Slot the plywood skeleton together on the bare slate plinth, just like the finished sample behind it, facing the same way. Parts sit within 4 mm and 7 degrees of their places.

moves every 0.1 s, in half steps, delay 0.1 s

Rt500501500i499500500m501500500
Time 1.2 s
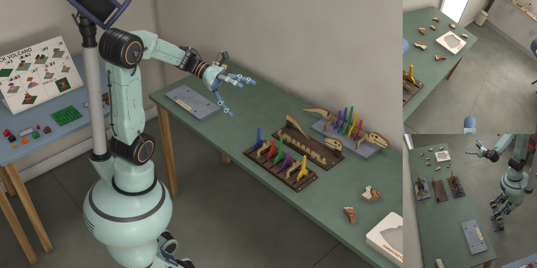C539 R518713565579529446442503418142t500418647i571541647m429541647e429648538

R500502500t500512500i490494500m510494500
R500504500
Rt500511500i491495500m509495500
Rt500507499i491495499m509495499
Rt500506500i491495500m509495500
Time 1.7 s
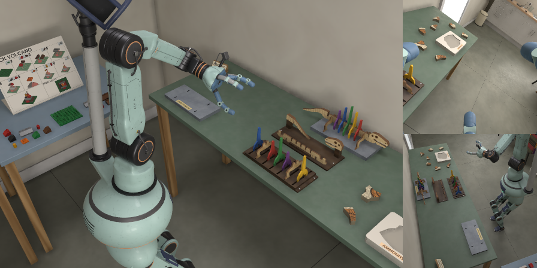C539 R518713565579529446442503418124t500430647i561535647m439535647e429648538

Rt500505500i491495500m509495500
Rt500506500i490494500m510494500
Rt500507500i490494500m510494500
Rt500508500i490494500m510494500 B504502506
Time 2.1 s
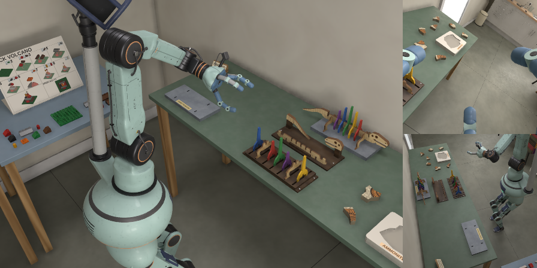C539 R518713565579530446442503418104t500437647i551529647m449529647e429648538

Rt500508500i490494500m510494500 B512508517
Rt500508500i490494500m510494500 B522515532
Rt500508500i490494500m510494500 B531521546
Rt500508500i489494500m511494500 B539526557
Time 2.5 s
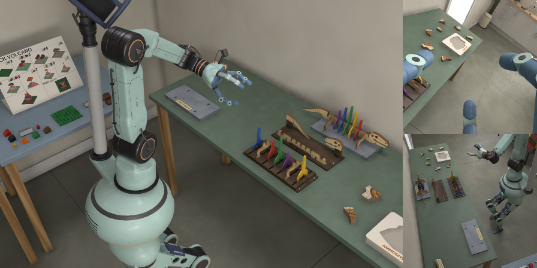C539 R519713574581530450446504416079t500447647i539522647m461522647e431648543

Rt500511500i489494500m511494500 B545531565
Rt500512500i489494500m511494500 B548534570
Rt500512500i489494500m511494500 B548535572
Rt500512500i490494500m510494500 B548535573
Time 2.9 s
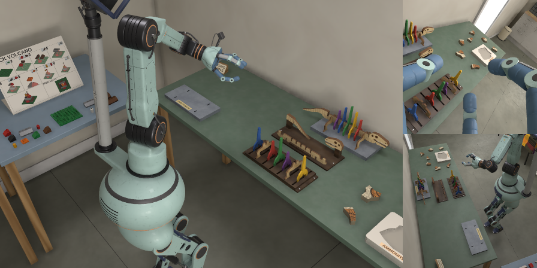C539 R519713612589530466463503407053t500459647i527515647m473515647e439648565

Rt500513500i495497500m505497500 B546533570
Rt500513500i496497500m504497500 B541528561
Rt500505500i496498499m504498499 B535524552
Rt500509496i486492493m514492493 B527519541
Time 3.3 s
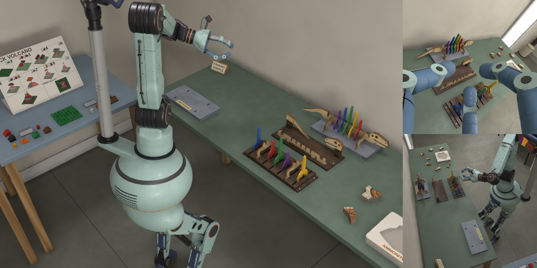C539 R511713653594529485483503402029t500474647i518511647m482511647e442648589

Rt500503499i497498499m503498499 B518512527
Rt500511496i489493494m511493494 B508505512
Rt500498502i507504503m493504503
Rt500500502
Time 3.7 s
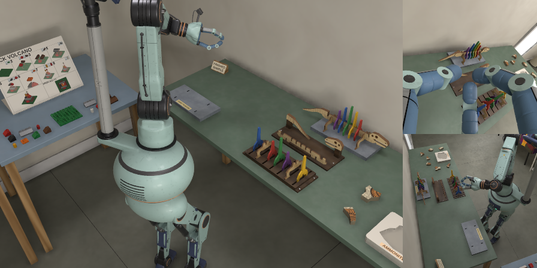C539 R504713670595529493492503400012t500481645i510506644m490506644e441648600

hold
Rt500500501
hold
hold
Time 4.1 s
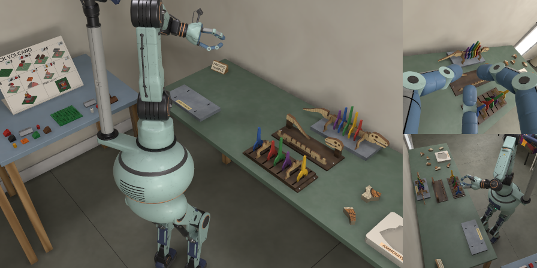C539 R504713669595530493492503400021t500481647i516509646m484509646e441648600

hold
R500504500
R500516500e500514500
R500532500e501534498
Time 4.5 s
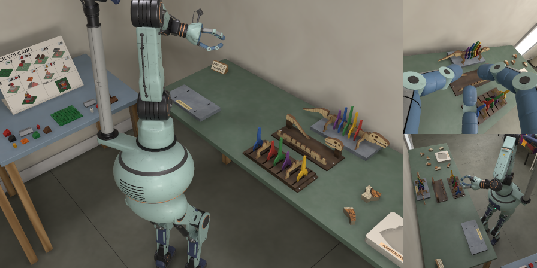C539 R504714669595530493492503400022t500481647i517509646m483509646e442648600

R499544497e501548498
R497548497500500500500e502548501
R500544500e502544501
R503544503e500542500
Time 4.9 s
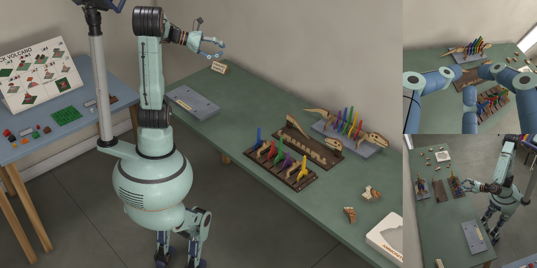C539 R504724668595530493492503400022t500481647i517509646m483509646e442657600

R502540501e500542500
R500534500e501540498
R499530502e500540494
R499516502e501530492
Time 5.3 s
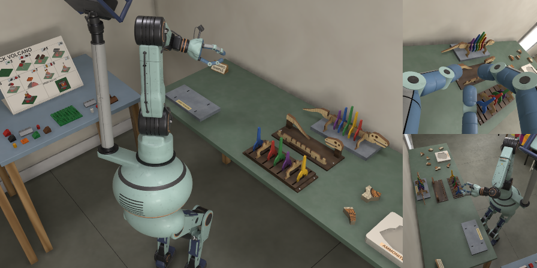C539 R504733669595530493492503400022t500481647i517509646m483509646e442666600

R500506500
hold
hold
hold
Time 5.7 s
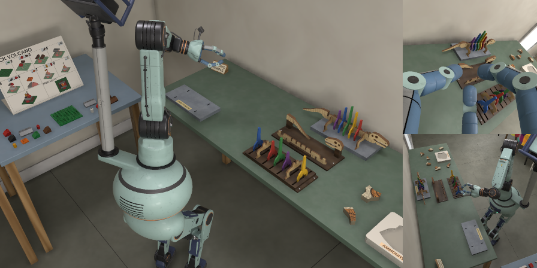C539 R504734669595530493492503400022t500481647i517509646m483509646e442669599

R501500498
R506502496506504502500
R512506492511510506500
R518510486515518510500
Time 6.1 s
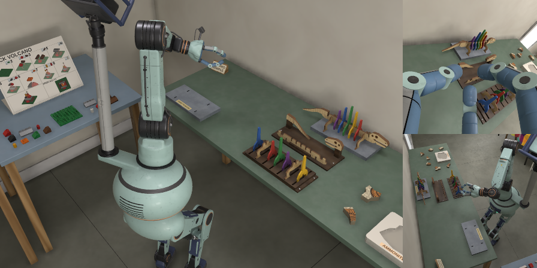C539 R505734668595531492490506401022t500481647i517509646m483509646e442669599

R522512481518524513500
R526514478520526514500
R527514478523528513500
R525514479523528513500
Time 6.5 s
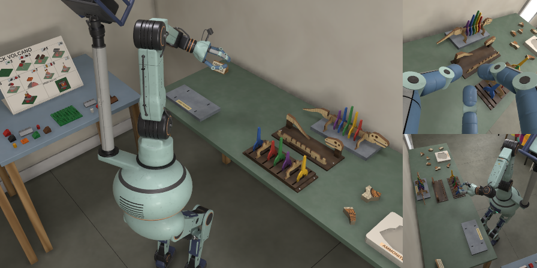C539 R510737664589542481471517406022t500481647i517509646m483509646e441669600

R524514481523526513500
R523514479522526510500
R523514479522528508500
R523512479522528508500
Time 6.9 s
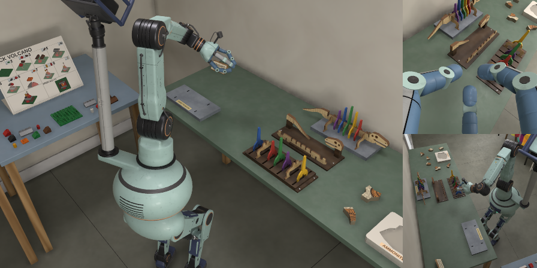C539 R515741659580553471451529418022t500481647i517509646m483509646e441670602

R523514479524528509500
R522514481524528509500
R522512481523528507500
R522512481523528507500
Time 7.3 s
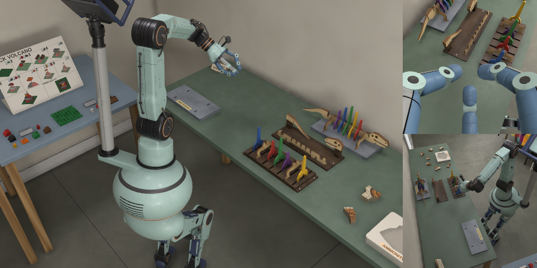C539 R520744654569564466433539437022t500481647i517509646m483509646e440670604

R520514480523530507500
R520514480521530506500
R520514480522528504500
R520514480522528504500
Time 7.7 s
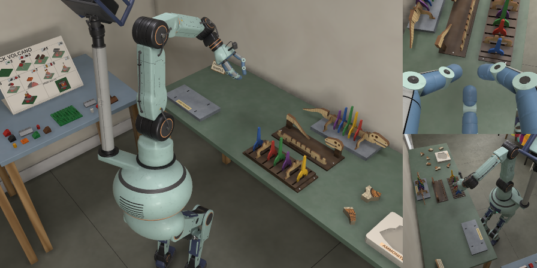C539 R524747650558573463419544460022t500481647i517509646m483509646e441670606

R519512479522530504500
R519514479523530502500
R519514479523530502500
R519514479523530502500
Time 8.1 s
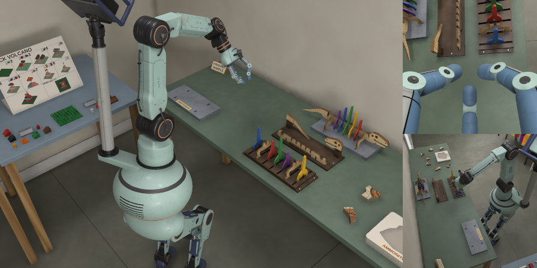C539 R528750646548580464412547487022t500481647i517509646m483509646e442670608

R518514481523530502500
R516514480521530501500
R516514480521530501500
R516514480521530501500
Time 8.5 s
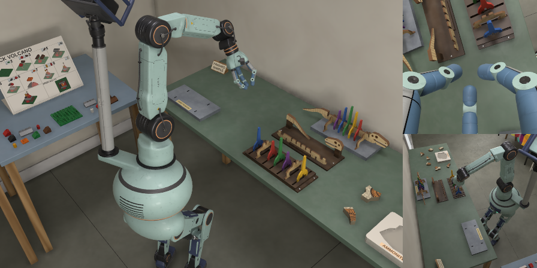C539 R531753642540586468412546512022t500481647i517509646m483509646e443671609

R516514480521530501500
R516514480521530501500
R514514480521530501500
R513514482522530500500
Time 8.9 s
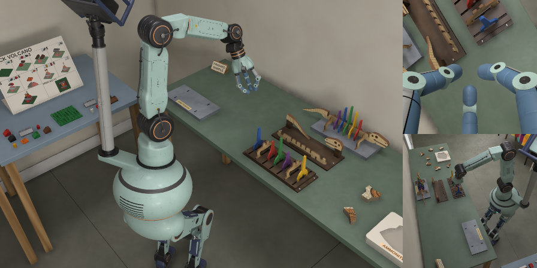C539 R535757637531592475418539542022t500481647i517509646m483509646e445671610

R513514482520532499500
R513514482519532501500
R513514482519530501500
R511514481520530499500
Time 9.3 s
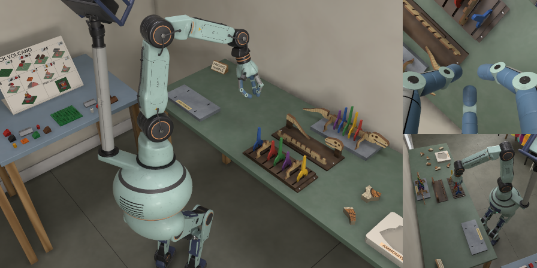C539 R537760634526595482431531566022t500481647i517509646m483509646e446671610

R510514480520532499500
R511514481519532501500
R511516481519532501500
R511516483519532501500
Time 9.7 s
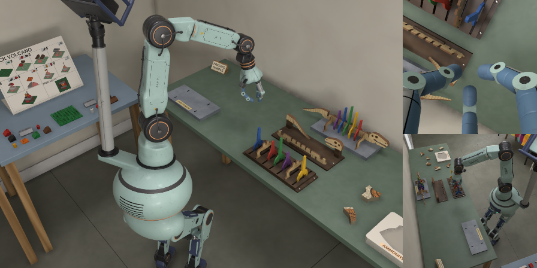C539 R540763630522597490449520584022t500481647i517509646m483509646e448671610

R509514482519532501500
R509514482519532501500
R509514482518532498500
R509514482517532500500
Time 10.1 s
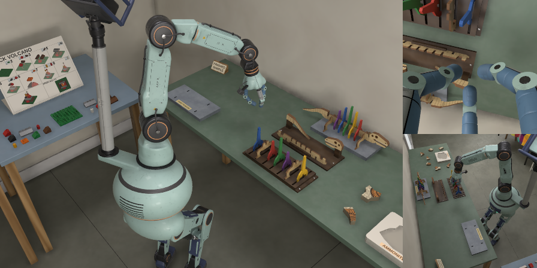C539 R542766626521598499471507596022t500481647i517509646m483509646e450672610

R507516481519532501500
R506516483517532500500
R506516483517534500500
R506516483517534500500
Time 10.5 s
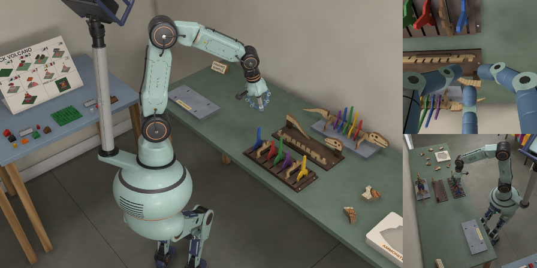C539 R544770623522597507496494600022t500481647i517509646m483509646e451672610

R504514482517532500500
R504514482517532500500
R504514484516532502500
R504516484516534502500
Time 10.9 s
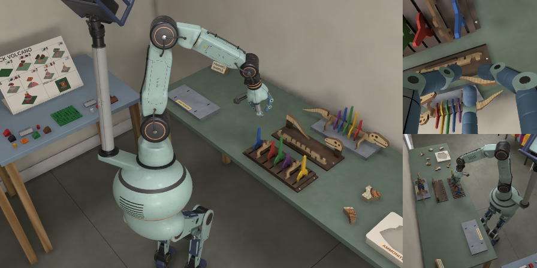C539 R545773619524596514521481596022t500481647i517509646m483509646e452672609

R504516484516534502500
R504516484517532500500
R502516484517534500500
R502516484515534501500
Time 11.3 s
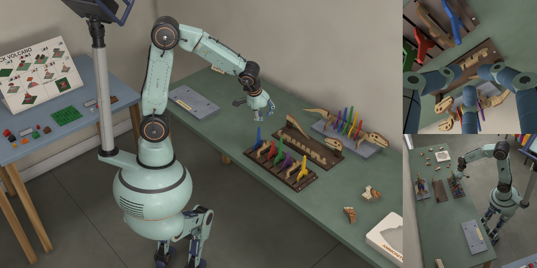C539 R546776616527594520544470585022t500481647i517509646m483509646e454672609

R502514484514534503500
R501516485516534502500
R499516485516534502500
R499516485515534501500
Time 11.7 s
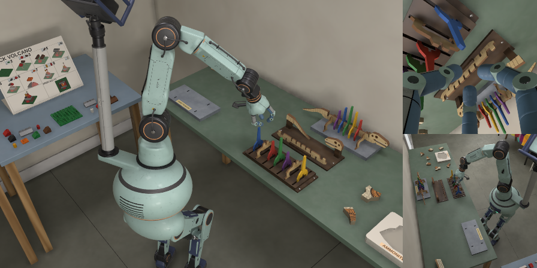C539 R546780612531592523564462566022t500481647i517509646m483509646e455672608

R499516485515534501500
R499516485514534503500
R499516485514534503500
R499516487514534503500
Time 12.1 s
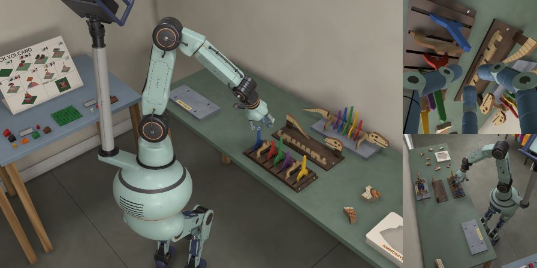C539 R546783609535590524579457543022t500481647i517509646m483509646e456672607

R497516486514534503500
R497516486514534503500
R497516486514534503500
R497512490510526502500
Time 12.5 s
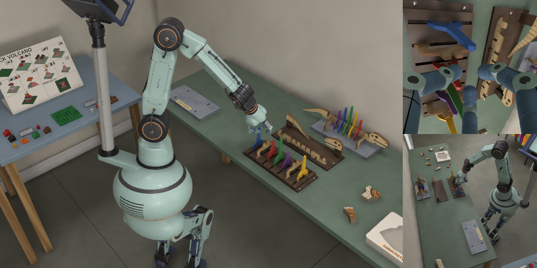C539 R546787606540589524588456517022t500481647i517509646m483509646e458673607

R496510492506518500500
R497506497504510501500
hold
hold
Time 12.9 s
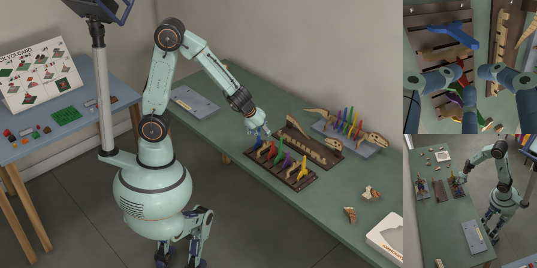C539 R545788605541588523590457504022t500481647i517509646m483509646e458673607

R500516500
R500536500500500500500
R500548500502502501500
R500550500
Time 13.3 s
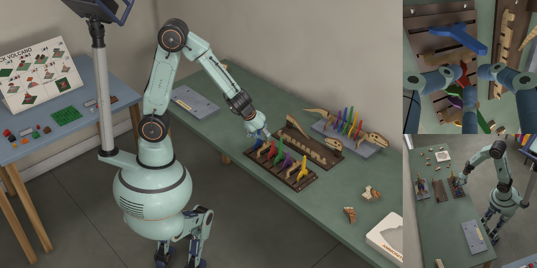C539 R545793605541588523590457504022t500481647i517509646m483509646e461674606

R500546500
R500540500
R500536500
R500534500
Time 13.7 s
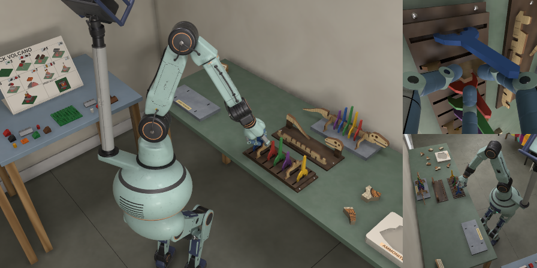C539 R545803605541588523590457503022t500481647i517509646m483509646e470677605

R500534500
R500532500
R500518500
hold
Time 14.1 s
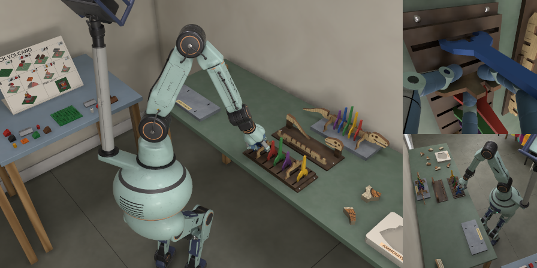C539 R545809605541588523590457503022t500481647i517509646m483509646e477679605

hold
Rt500506500i496498500m504498500
R500500500
Rt500506500i496498500m504498500
Rt500506500i496498500m504498500
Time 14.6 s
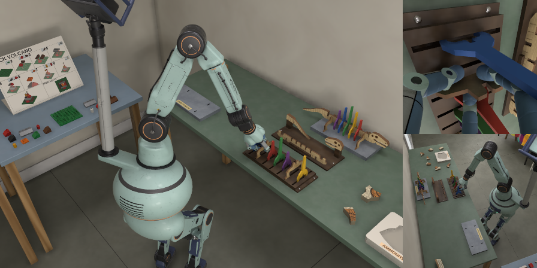C539 R545810605541588523590457503016t500485647i514508647m486508647e477680605

Rt500506500i496498500m504498500
Rt500506500i496498500m504497500
Rt500500499i495497500m500500499
Ri495497500
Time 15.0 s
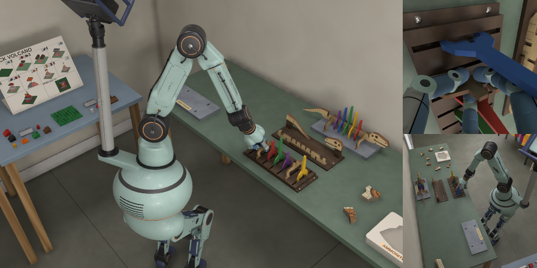C539 R545810605541588523590457503008t500491648i511506647m488508647e477680605

Ri495497500
Rt500501499i498499499m502499499
Rt500505498i495498496m507496497
Rt500508497i491496494m511494495
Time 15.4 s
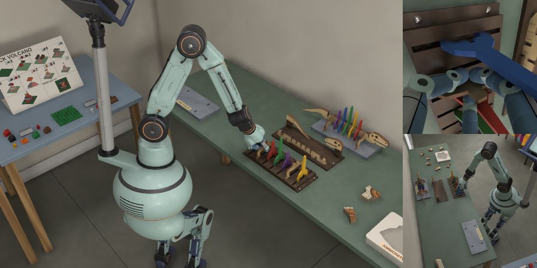C539 R545810605541588523590457503007t500490646i507503647m487508647e477680605

R500498500t500509496i489495493m512493494
R500488500
R500478500
R500474500
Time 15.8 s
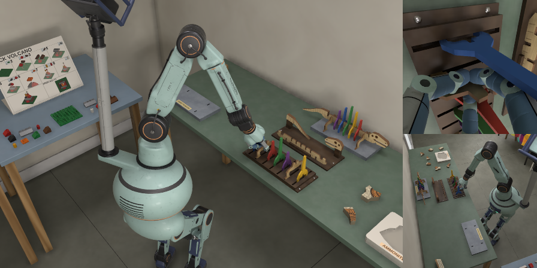C539 R545809605541588523590457503003t500493646i506503646m488507646e476679605

R500474500
R500484500
Ri491495494
Rm511493494
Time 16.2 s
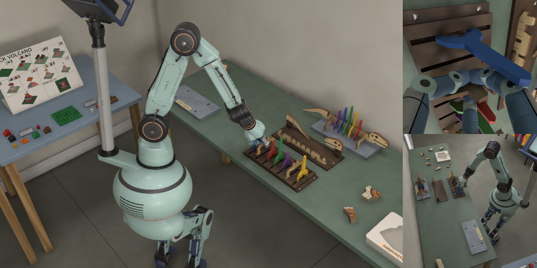C539 R545804605541588523590457503003t500493646i506503646m488507646e472677605

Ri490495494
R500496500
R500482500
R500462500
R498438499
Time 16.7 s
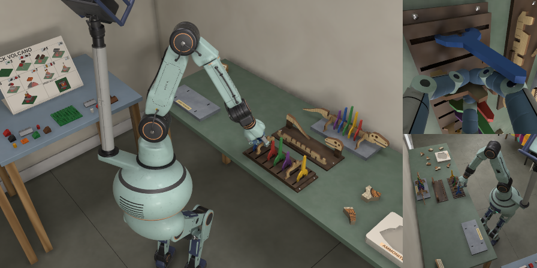C539 R545802605541588523590457503003t500492646i506503646m488507646e470677605

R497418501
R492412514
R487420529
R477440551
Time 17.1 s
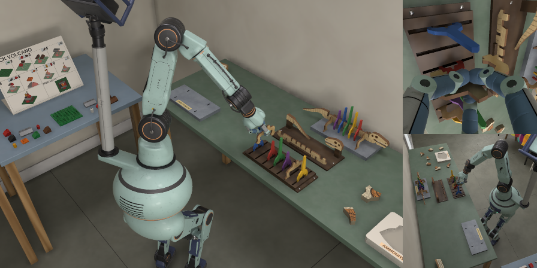C539 R544786606542588523590457503003t500492646i506503646m488507646e456672607

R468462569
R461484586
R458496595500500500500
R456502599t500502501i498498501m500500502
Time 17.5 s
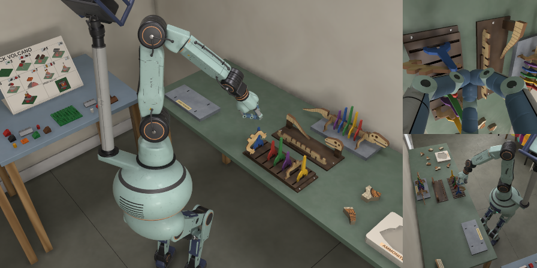C539 R538777620542588523590457503000t500493645i505504645m493504644e442670608

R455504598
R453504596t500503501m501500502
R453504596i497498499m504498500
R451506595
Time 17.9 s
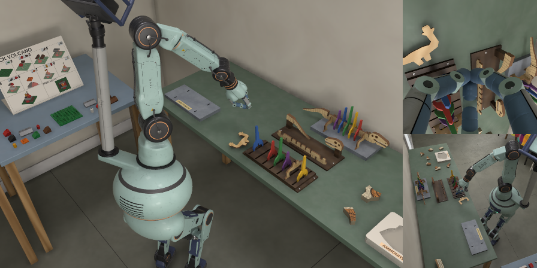C539 R528778641542588522590456503000t500493647i506504648m491505647e436670606

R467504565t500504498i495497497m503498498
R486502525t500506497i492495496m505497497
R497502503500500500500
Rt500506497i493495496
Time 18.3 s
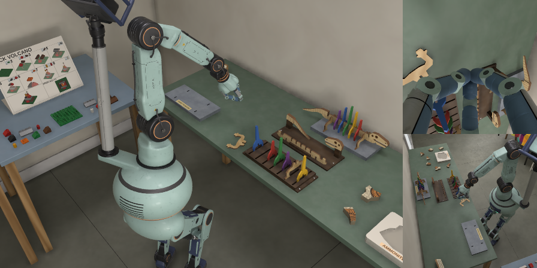C539 R521779654542588523590457503000t500494648i506504648m493505647e436670604

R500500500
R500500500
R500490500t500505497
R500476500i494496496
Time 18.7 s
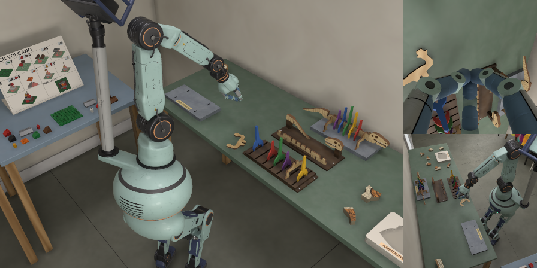C539 R521779654542588522590456504000t500494648i506504648m493505647e436670604

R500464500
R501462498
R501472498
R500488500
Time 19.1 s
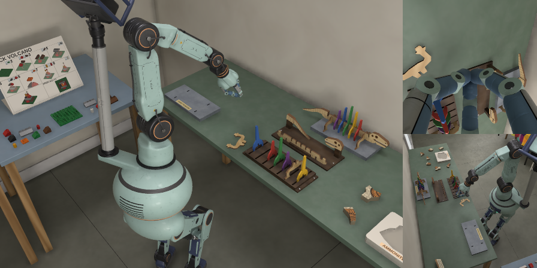C539 R521772654542588523590456504000t500494647i506504648m493504647e433669602

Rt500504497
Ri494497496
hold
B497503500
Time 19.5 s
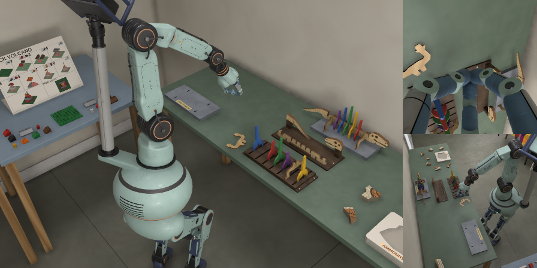C539 R521770654542588522590456504000t500493647i506504647m493504647e432669601

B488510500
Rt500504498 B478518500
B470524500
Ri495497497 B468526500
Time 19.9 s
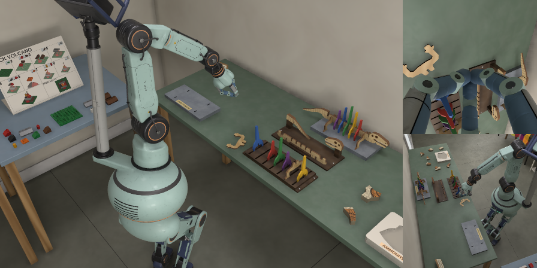C539 R514771651542588522590457504000t500493647i506504647m493504647e426669599

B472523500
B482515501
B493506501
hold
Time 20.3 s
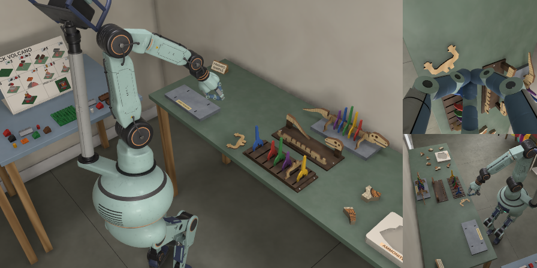C539 R500770645542588523590456504000t500493647i506504647m493504647e412669593

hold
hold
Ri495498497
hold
